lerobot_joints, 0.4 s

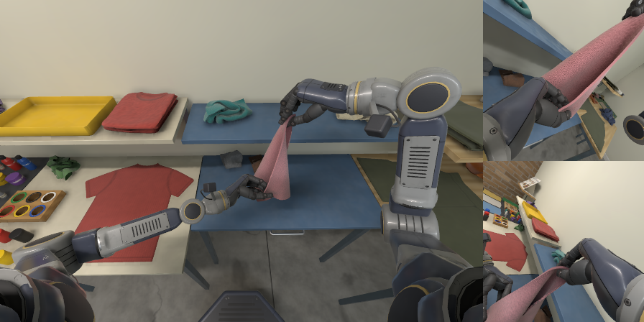R joints 39 61 -29 109 81 -86 -10, 474 -109 1309, 28 42 -87, 48 72 50, 0, tips 15 40 125, 21 51 126, 6 51 125, -13 47 122, -28 49 110. L joints 52 50 -113 104 107 1 22, 412 -87 1089, -16 -97 -17, -99 17 0, 2, tips 15 -35 125, 22 -52 125, 4 -53 125, -12 -57 122, -28 -59 109. Torso joints 707. Base. Head 0 48. Camera 113 0 1566, 67 0 -75, 0 -100 0
{"right_j1.pos": 39.1, "right_j2.pos": 60.6, "right_j3.pos": -29.1, "right_j4.pos": 108.6, "right_j5.pos": 81.3, "right_j6.pos": -85.9, "right_j7.pos": -9.8, "right_grip.pos": 0, "right_thumb_x.pos": 14.5, "right_thumb_y.pos": 39.5, "right_thumb_z.pos": 124.9, "right_index_x.pos": 21.3, "right_index_y.pos": 51.5, "right_index_z.pos": 126.0, "right_middle_x.pos": 5.5, "right_middle_y.pos": 50.7, "right_middle_z.pos": 125.2, "right_ring_x.pos": -12.6, "right_ring_y.pos": 46.7, "right_ring_z.pos": 121.8, "right_little_x.pos": -27.6, "right_little_y.pos": 49.1, "right_little_z.pos": 109.5, "left_j1.pos": 52.5, "left_j2.pos": 50.4, "left_j3.pos": -113.5, "left_j4.pos": 103.7, "left_j5.pos": 107.3, "left_j6.pos": 1.3, "left_j7.pos": 22.3, "left_grip.pos": 3, "left_thumb_x.pos": 15.2, "left_thumb_y.pos": -34.9, "left_thumb_z.pos": 124.6, "left_index_x.pos": 21.5, "left_index_y.pos": -51.6, "left_index_z.pos": 125.3, "left_middle_x.pos": 4.2, "left_middle_y.pos": -53.1, "left_middle_z.pos": 125.2, "left_ring_x.pos": -12.5, "left_ring_y.pos": -57.4, "left_ring_z.pos": 121.7, "left_little_x.pos": -27.8, "left_little_y.pos": -58.6, "left_little_z.pos": 108.8, "t1.pos": 706.7, "forward.pos": 0.0, "left.pos": 0.0, "turn_left.pos": 0.0, "pan.pos": -0.1, "tilt.pos": 48.1}

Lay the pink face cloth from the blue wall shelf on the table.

{"right_j1.pos": 39.1, "right_j2.pos": 60.6, "right_j3.pos": -29.1, "right_j4.pos": 108.6, "right_j5.pos": 81.3, "right_j6.pos": -85.9, "right_j7.pos": -9.8, "right_grip.pos": 0, "right_thumb_x.pos": 20.3, "right_thumb_y.pos": 80.5, "right_thumb_z.pos": 101.6, "right_index_x.pos": 18.6, "right_index_y.pos": 26.8, "right_index_z.pos": 114.1, "right_middle_x.pos": 4.7, "right_middle_y.pos": 40.8, "right_middle_z.pos": 119.1, "right_ring_x.pos": -12.6, "right_ring_y.pos": 47.4, "right_ring_z.pos": 121.8, "right_little_x.pos": -27.5, "right_little_y.pos": 49.0, "right_little_z.pos": 109.5, "left_j1.pos": 52.4, "left_j2.pos": 50.1, "left_j3.pos": -112.9, "left_j4.pos": 103.3, "left_j5.pos": 107.1, "left_j6.pos": 0.7, "left_j7.pos": 22.3, "left_grip.pos": 0, "left_thumb_x.pos": 15.2, "left_thumb_y.pos": -43.3, "left_thumb_z.pos": 124.2, "left_index_x.pos": 20.7, "left_index_y.pos": -46.2, "left_index_z.pos": 124.6, "left_middle_x.pos": 4.2, "left_middle_y.pos": -46.5, "left_middle_z.pos": 125.6, "left_ring_x.pos": -12.5, "left_ring_y.pos": -49.3, "left_ring_z.pos": 121.8, "left_little_x.pos": -27.7, "left_little_y.pos": -52.1, "left_little_z.pos": 108.9, "t1.pos": 706.7, "forward.pos": 0.1, "left.pos": -0.1, "turn_left.pos": 0.0, "pan.pos": -0.2, "tilt.pos": 48.2}
